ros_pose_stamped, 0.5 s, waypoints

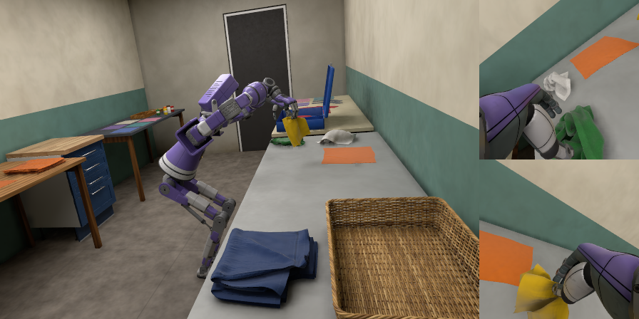R 648 -127 272, 16 -3 -99, 88 -44 16, 0, tips 17 44 122, 21 58 125, 4 58 124, -13 55 121. L 533 297 193, 0 0 -100, -100 -1 0, 59, tips 15 -10 125, 21 -84 125, 4 -84 125, -13 -85 122. Base. Camera 798 -1996 608, -24 93 -28, 97 21 -12
right_pose: {position: {x: 0.6482, y: -0.1275, z: 0.2718}, orientation: {x: 0.847, y: 0.525, z: 0.063, w: 0.056}}
right_gripper: {position: 0.0000}
right_thumb: {thumb_x: 0.0166, thumb_y: 0.0440, thumb_z: 0.1220}
right_index: {index_x: 0.0209, index_y: 0.0585, index_z: 0.1249}
right_middle: {middle_x: 0.0042, middle_y: 0.0583, middle_z: 0.1244}
right_ring: {ring_x: -0.0126, ring_y: 0.0549, ring_z: 0.1213}
left_pose: {position: {x: 0.5326, y: 0.2965, z: 0.1933}, orientation: {x: -0.711, y: 0.704, z: -0.001, w: 0.001}}
left_gripper: {position: 0.0591}
left_thumb: {thumb_x: 0.0151, thumb_y: -0.0098, thumb_z: 0.1245}
left_index: {index_x: 0.0209, index_y: -0.0840, index_z: 0.1255}
left_middle: {middle_x: 0.0041, middle_y: -0.0837, middle_z: 0.1250}
left_ring: {ring_x: -0.0126, ring_y: -0.0847, ring_z: 0.1217}
base: {forward: 0.0000, left: 0.0000, turn_left: 0.000}

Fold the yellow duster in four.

right_pose: {position: {x: 0.6638, y: -0.1713, z: 0.2825}, orientation: {x: 0.785, y: 0.610, z: 0.079, w: 0.072}}
right_thumb: {thumb_x: 0.0167, thumb_y: 0.0539, thumb_z: 0.1180}
right_index: {index_x: 0.0210, index_y: 0.0508, index_z: 0.1225}
right_middle: {middle_x: 0.0046, middle_y: 0.0564, middle_z: 0.1232}
right_ring: {ring_x: -0.0126, ring_y: 0.0548, ring_z: 0.1213}
left_gripper: {position: 0.0594}
left_thumb: {thumb_x: 0.0151, thumb_y: -0.0089, thumb_z: 0.1245}
left_index: {index_x: 0.0209, index_y: -0.0842, index_z: 0.1255}
left_middle: {middle_x: 0.0042, middle_y: -0.0833, middle_z: 0.1251}
left_ring: {ring_x: -0.0126, ring_y: -0.0849, ring_z: 0.1217}
base: {forward: 0.0000, left: 0.0002, turn_left: 0.000}
